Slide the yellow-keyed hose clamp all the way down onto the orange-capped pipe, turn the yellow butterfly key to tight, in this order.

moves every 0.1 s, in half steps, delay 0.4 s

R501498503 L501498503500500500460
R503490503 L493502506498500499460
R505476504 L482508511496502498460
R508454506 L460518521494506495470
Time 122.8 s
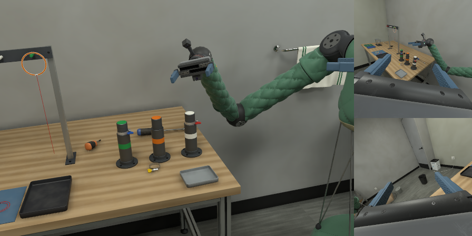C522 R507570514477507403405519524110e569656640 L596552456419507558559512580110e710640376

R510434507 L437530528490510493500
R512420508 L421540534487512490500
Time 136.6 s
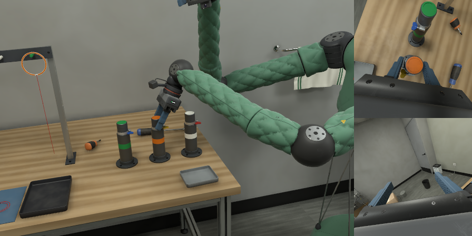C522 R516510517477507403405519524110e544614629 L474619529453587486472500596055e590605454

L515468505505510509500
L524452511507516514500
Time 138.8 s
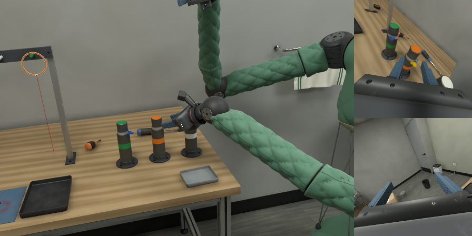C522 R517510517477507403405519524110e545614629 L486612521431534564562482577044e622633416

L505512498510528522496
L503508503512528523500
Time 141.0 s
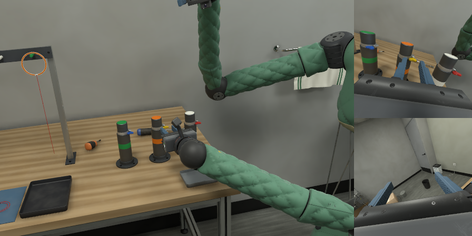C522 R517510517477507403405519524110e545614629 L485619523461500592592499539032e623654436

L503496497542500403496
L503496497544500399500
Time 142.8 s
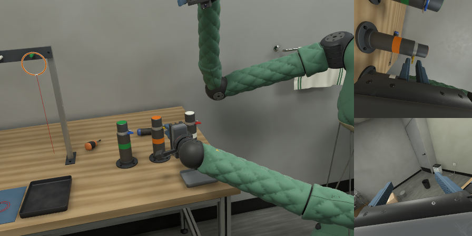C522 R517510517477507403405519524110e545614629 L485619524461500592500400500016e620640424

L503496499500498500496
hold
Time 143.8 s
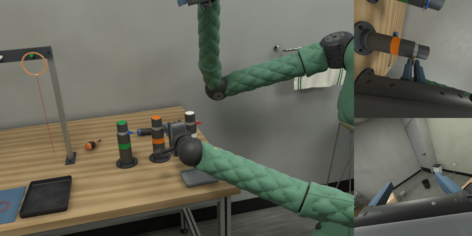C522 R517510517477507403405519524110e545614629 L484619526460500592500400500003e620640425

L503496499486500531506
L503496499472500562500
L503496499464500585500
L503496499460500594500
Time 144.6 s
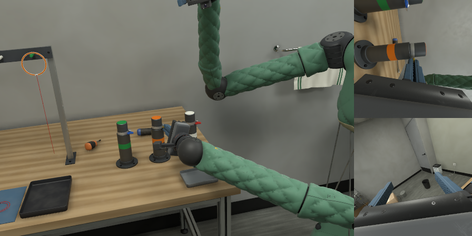C522 R517510517477507403405519524110e545614629 L484619526460500592546413520003e620646430

L503496499455500600500
L503496499456500603500
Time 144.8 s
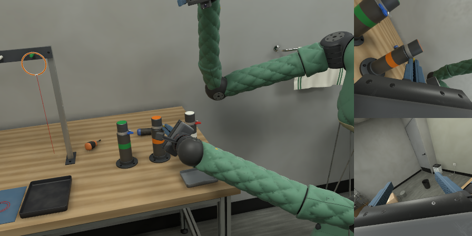C522 R517510517477507403405519524110e545614629 L484619526460500592573440532003e621650433

L503496499456500601500
L503496499456500601500
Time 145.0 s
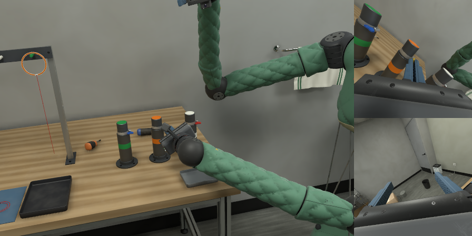C522 R517510517477507403405519524110e544614629 L484619526460500592589477539003e621653437

L503494499456500603500
L503494499456500601500
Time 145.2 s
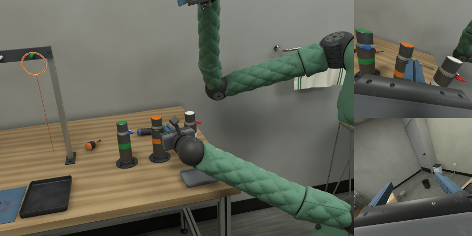C522 R517510517477507403405519524110e544614629 L484619526460501592590518539003e621655440

L503492499460500589500
L503492499466500575500
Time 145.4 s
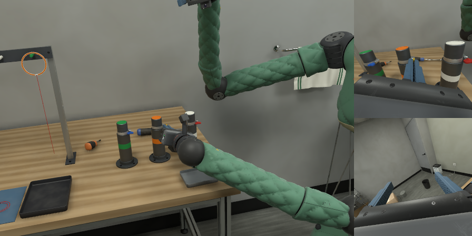C522 R517510517477507403405519524110e545614629 L484619526460500592577555534003e622657443

L503492499478500554500
L503494499486500535512
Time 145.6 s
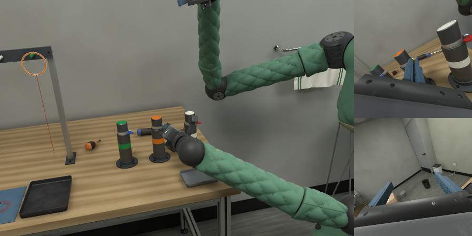C522 R517510517477507403405519524110e544614629 L484619526460500592550584522003e622659445

L503496499493500516500
hold
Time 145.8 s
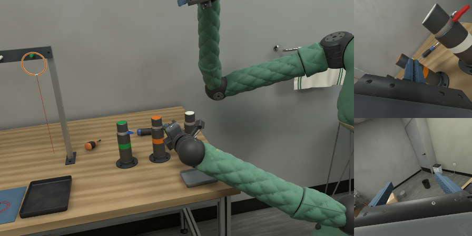C522 R517510517477507403405519524110e544614629 L484618526460500592521597509003e621660447

hold
L503498497502500496500
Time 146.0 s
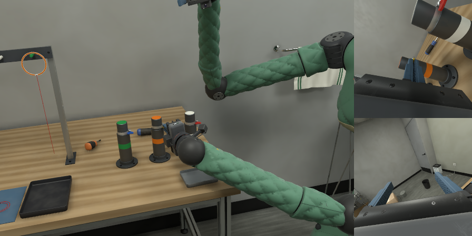C522 R517510517477507403405519524110e544614629 L484618526460500592504600502003e621660448

L508500486507500485500
L513504475512500473517
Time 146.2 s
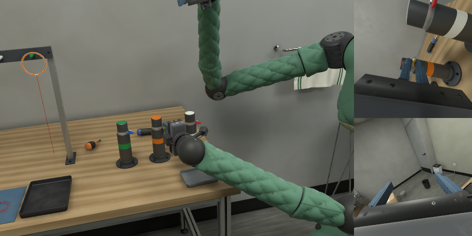C522 R517510517477507403405519524110e544614629 L484618526460500592499600500015e621660448

L512502479522500451500
L506498492531500431500
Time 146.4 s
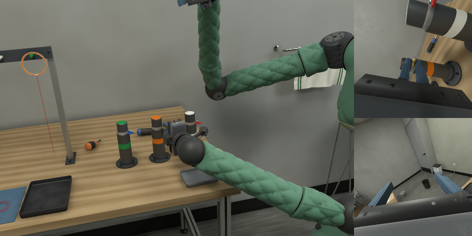C522 R517510517477507403405519524110e545614629 L484618526460500592500600500015e621660448

L503496499536500415500
L503496499540500406500
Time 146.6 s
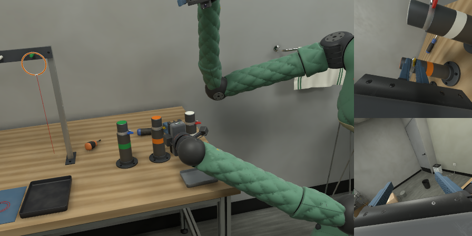C522 R517510517477507403405519524110e544614629 L484618524460500592507600503015e623660446

L503496499544500399500
L503496499545500402500
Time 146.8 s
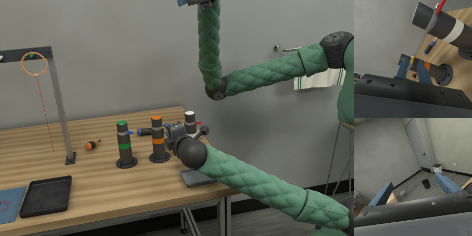C522 R517510517477507403405519524110e545614629 L485619523460500592528595512032e623660444

L503496499540498411500e493486490
L503496499533500423500
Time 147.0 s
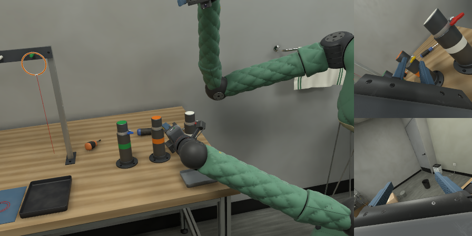C522 R517510517477507403405519524110e545614629 L485619523460500592556579524032e623658441

L503494497520500456500
L503496499507500484500
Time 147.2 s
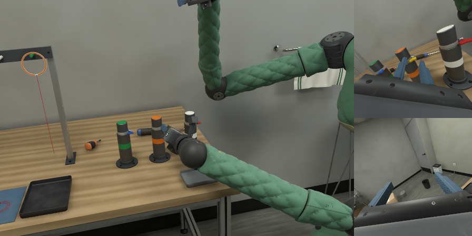C522 R517510517477507403405519524110e545614629 L485619523460501592581548535032e623656438

hold
L503496499
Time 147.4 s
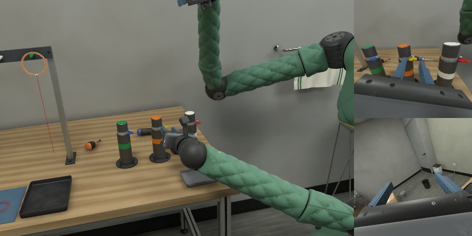C522 R517510517477507403405519524110e545614629 L485619523460500592591515540032e623654436

L503496499501500498496
L503496499507500485500
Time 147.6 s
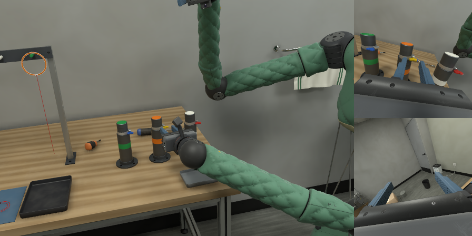C522 R517510517477507403405519524110e545614629 L485619523460500592592501540032e623654435

L503496499515500467500
L503496497528500438496
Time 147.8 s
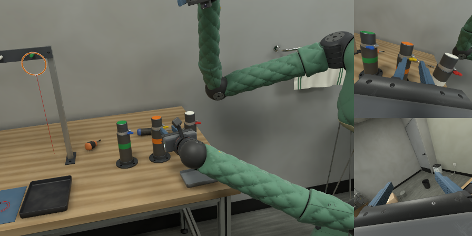C522 R517510517477507403405519524110e545614629 L485619523460500592592500540032e623654435

L503496499538500412500
L503496499542500403496
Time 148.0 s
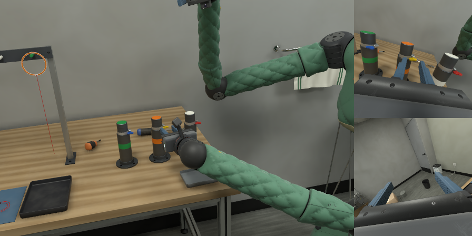C522 R517510517477507403405519524110e545614629 L485619523460500592592498540031e623653435

L503496497544500399500
L503496499544500399496
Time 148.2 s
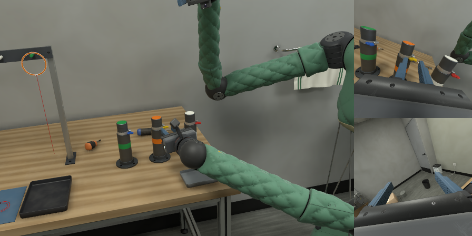C522 R517510517477507403405519524110e545614629 L485619523460500592590480539024e623652433

L503494499542500403500
L503496499533500427497
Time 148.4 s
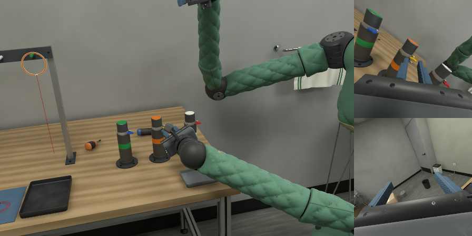C522 R517510517477507403405519524110e545614629 L485619523460500592577445533020e622648430

L503496499522500451500
L499498508516500465500
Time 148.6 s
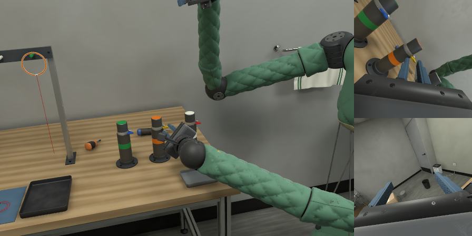C522 R517510517477507403405519524110e545614629 L485619523461500592550416522016e622645426

L496496518509500475500
L496496518506500487500
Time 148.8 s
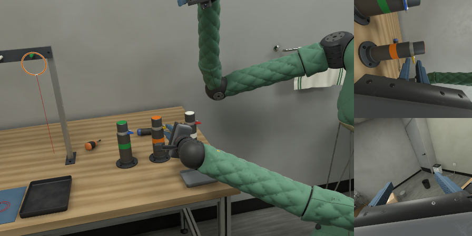C522 R517510517477507403405519524110e545614629 L485619523461500592519402508013e622642424

L498496510
hold
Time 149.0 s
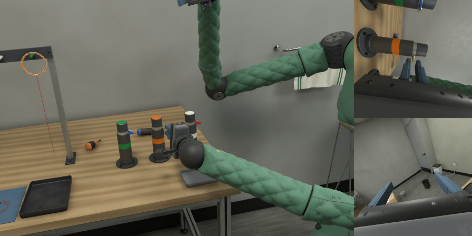C522 R517510517477507403405519524110e545614629 L485619523461500592502400501013e621640423

hold
L503496499500500500497
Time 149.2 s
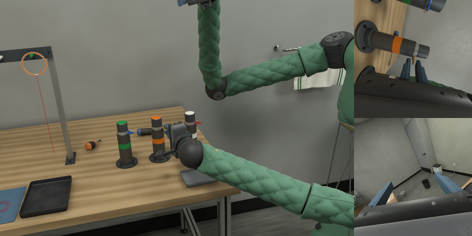C522 R517510517477507403405519524110e545614629 L484619525461500592495400498013e620639424

L503496499500500500497
hold
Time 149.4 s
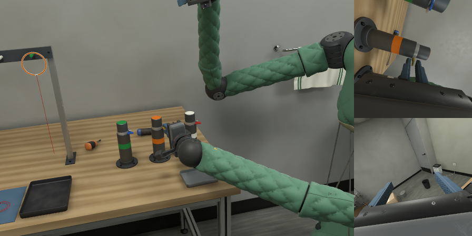C522 R517510517477507403405519524110e545614629 L484619526461500592494400497013e620639424

L503496499500500500497
hold
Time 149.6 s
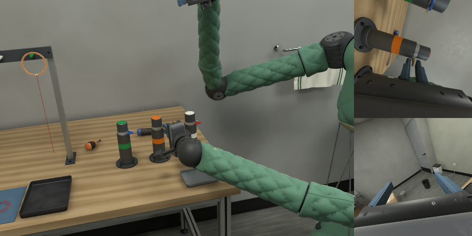C522 R517510517477507403405519524110e545614629 L484619526461500592494400497013e619639424

L503496499500500500497
hold
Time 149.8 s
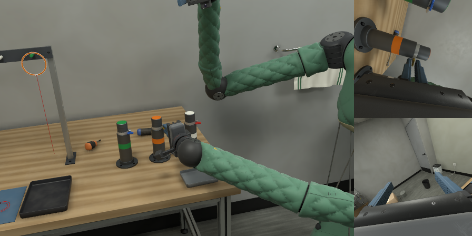C522 R517510517477507403405519524110e545614629 L484619526461500592494400497010e619639424

hold
L503496499498500504500
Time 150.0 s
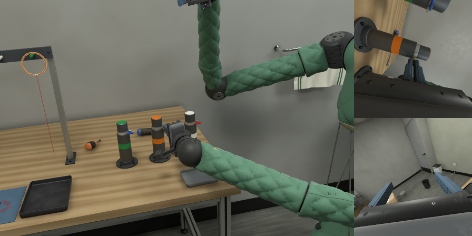C522 R517510517477507403405519524110e545614629 L484619526461500592494400497005e619639424

L503496499493500516500
L503496499484500535506
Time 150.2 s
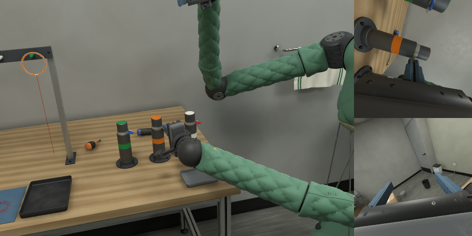C522 R517510517477507403405519524110e545614629 L484619526461500592494400497003e619639424

L503496499473500565500
L503496499462500588500
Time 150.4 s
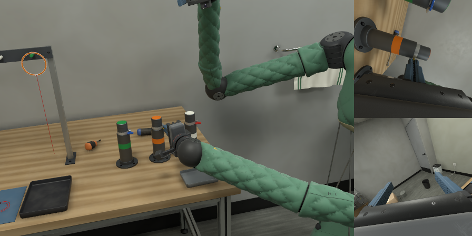C522 R517510517477507403405519524110e545614629 L484619526461500592495400498003e619639424

L503496499457500599500
L503496499456500601500
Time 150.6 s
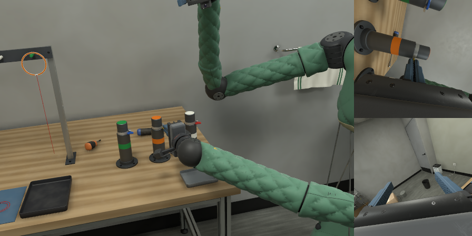C522 R517510517477507403405519524110e545614629 L484619526461500592506400503003e619640425

L503496499456500601500
L503496499457500599500
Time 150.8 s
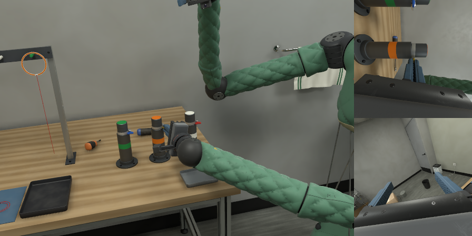C522 R517510517477507403405519524110e545614629 L484619526461500592537409516003e620644428

L503496499456500603500
L504496502456500601500
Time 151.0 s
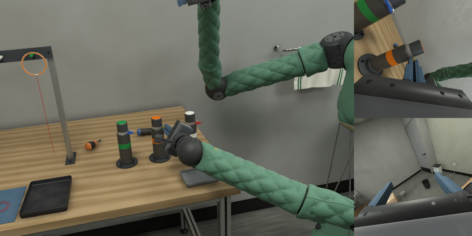C522 R517510517477507403405519524110e545614629 L484619526461501592568433530003e620647431

L504496500456500601500
L504496500457500599500
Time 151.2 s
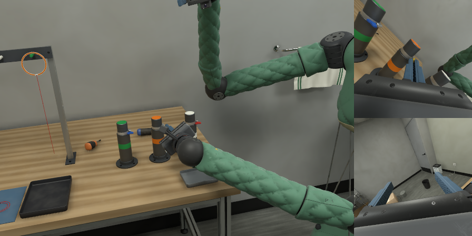C522 R517510517477507403405519524110e545614629 L484619526460501592587468538003e621651435

L503496499456500601500
L503496499455500600500
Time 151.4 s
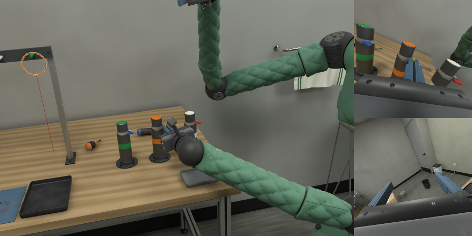C522 R517510517477507403405519524110e545614629 L484619526460501592591509540003e621654438

L503496499455500600500
L503496499457500599500
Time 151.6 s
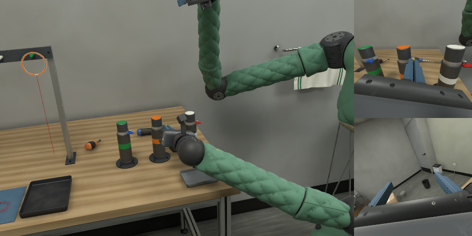C522 R516510517477507403405519524110e545614629 L484619526460500591581547536003e622656441

L504496500468500576500
L504496500477500551500
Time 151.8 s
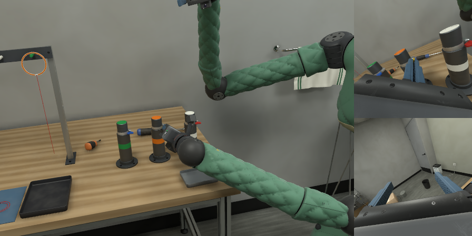C522 R517510517477507403405519524110e544614629 L484619526460500592558578525003e622658444

L504496500482500540500
L504496500486500531500
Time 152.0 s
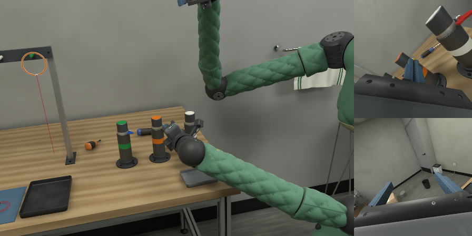C522 R517510517477507403405519524110e544614629 L484619526460500592524597511003e622660447

L504496500492500518500
L503496499496500509506
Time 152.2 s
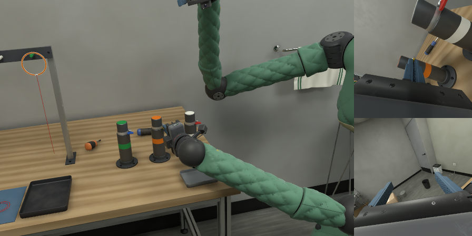C522 R516510517477507403405519524110e544614629 L484619526460500592504600502003e622661448

hold
hold
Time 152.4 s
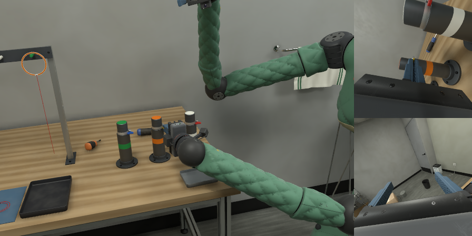C522 R517510517477507403405519524110e544614629 L484619526460500592493600497004e622661448

hold
hold
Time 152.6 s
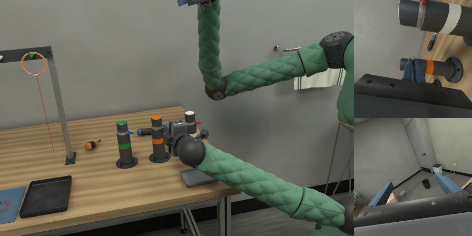C522 R517510517477507403405519524110e544614629 L484619526460500592490599496005e622661448

L503494499502500496500
L503492499503500493500
L503492499502500495500
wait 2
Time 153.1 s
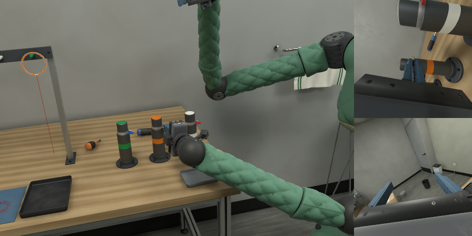C522 R517510517477507403405519524110e545614629 L484619526460500592490599496005e622661448

L504492500501500503521
hold
